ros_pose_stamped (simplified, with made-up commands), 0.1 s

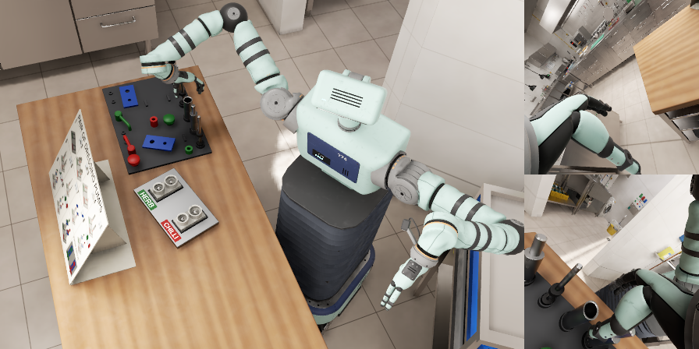R 173 -547 144, -4 3 -100, -86 51 5, 63, tips 12 1 105, 17 76 105, 4 77 105. L 417 374 267, 0 0 -100, -100 0 0, 81, tips 13 10 103, 18 -89 104, 3 -90 105. Base. Camera 1137 425 1544, -49 -33 -81, -62 78 6
right_pose: {position: {x: 0.1726, y: -0.5475, z: 0.1442}, orientation: {x: 0.496, y: -0.868, z: -0.025, w: 0.011}}
right_gripper: {position: 0.0629}
right_thumb: {thumb_x: 0.0124, thumb_y: 0.0012, thumb_z: 0.1046}
right_index: {index_x: 0.0173, index_y: 0.0763, index_z: 0.1054}
right_middle: {middle_x: 0.0036, middle_y: 0.0770, middle_z: 0.1051}
left_pose: {position: {x: 0.4170, y: 0.3742, z: 0.2667}, orientation: {x: 0.707, y: -0.707, z: 0.000, w: 0.000}}
left_gripper: {position: 0.0806}
left_thumb: {thumb_x: 0.0127, thumb_y: 0.0103, thumb_z: 0.1033}
left_index: {index_x: 0.0178, index_y: -0.0890, index_z: 0.1043}
left_middle: {middle_x: 0.0035, middle_y: -0.0895, middle_z: 0.1053}
base: {forward: 0.0000, left: 0.0000, turn_left: 0.000}

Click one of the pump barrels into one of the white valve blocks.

right_pose: {position: {x: 0.1710, y: -0.5541, z: 0.1276}, orientation: {x: 0.500, y: -0.866, z: -0.021, w: 0.015}}
right_gripper: {position: 0.0628}
right_thumb: {thumb_x: 0.0125, thumb_y: 0.0012, thumb_z: 0.1046}
right_index: {index_x: 0.0173, index_y: 0.0765, index_z: 0.1054}
right_middle: {middle_x: 0.0038, middle_y: 0.0769, middle_z: 0.1050}
left_pose: {position: {x: 0.4168, y: 0.3741, z: 0.2664}, orientation: {x: 0.707, y: -0.707, z: 0.000, w: 0.000}}
